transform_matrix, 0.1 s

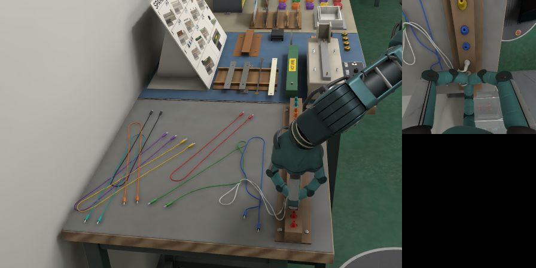R 381 231 43, 0 0 -100, -82 57 0, 2, tips 0 -10 136, 5 3 136, -10 6 137. Base. Camera 411 978 677, 16 -83 -54, -99 -16 -6
matrix: -0.573 -0.819 0.001 0.381 -0.819 0.573 -0.004 0.231 0.002 -0.003 -1.000 0.043; gripper: 0.002; thumb: 0.000 -0.010 0.136; index: 0.005 0.003 0.136; middle: -0.010 0.006 0.137
base: 0.000 0.000 0.000

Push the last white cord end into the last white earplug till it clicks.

gripper: 0.000; thumb: 0.000 0.003 0.126; index: -0.010 -0.006 0.121; middle: 0.008 -0.004 0.121
